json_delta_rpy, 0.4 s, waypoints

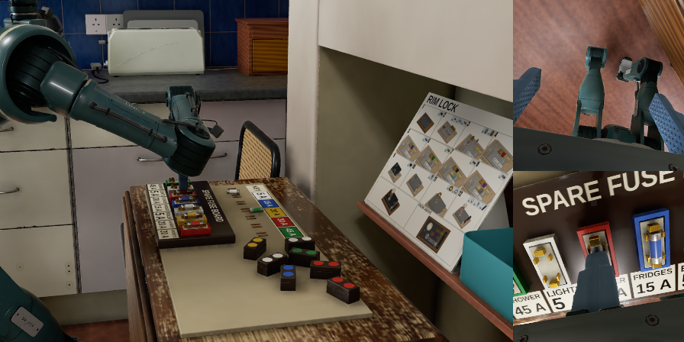R 444 -221 816, 0 0 -100, -66 -76 1, 0. L 311 167 1075, 0 0 -100, 0 -100 0, 110. Base. Camera -702 -1288 1294, 77 57 -27, 60 -80 1

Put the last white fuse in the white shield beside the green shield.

{"right": {"position": {"x": 47.8, "y": -9.2, "z": 13.0}, "rotation": {"roll": 0.4, "pitch": -0.3, "yaw": -5.9}, "grip": 0.22}, "left": {"position": {"x": -0.1, "y": -0.1, "z": 0.7}}}
